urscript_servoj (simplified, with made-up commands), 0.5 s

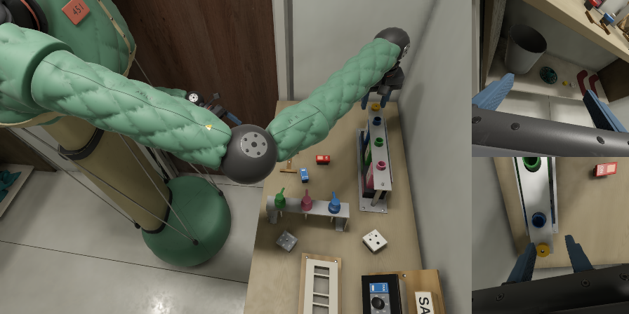R joints 63 15 -75 69 63 -87 138, 898 11 982, 0 0 -100, -100 -5 0, 46. L joints -39 -4 1 113 63 -30 123, 397 131 756, 79 -43 -44, -31 -89 33, 110. Torso joints 919. Base. Camera 640 -683 1693, -19 57 -80, 98 8 -17
right: servoj([1.1017, 0.2703, -1.3067, 1.1986, 1.0987, -1.5178, 2.4054])
right: rq_move(148)
left: servoj([-0.6788, -0.0712, 0.0097, 1.9659, 1.1066, -0.5295, 2.1533])
left: rq_move(0)
set_torso([0.919])
set_base([0.000, 0.000, 0.0000])

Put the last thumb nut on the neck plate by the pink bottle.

right: servoj([1.0934, 0.5182, -1.3416, 1.5041, 1.1559, -1.5225, 2.1320])
left: servoj([-0.6781, -0.0716, 0.0100, 1.9650, 1.1055, -0.5295, 2.1539])
set_base([0.000, 0.000, 0.0006])
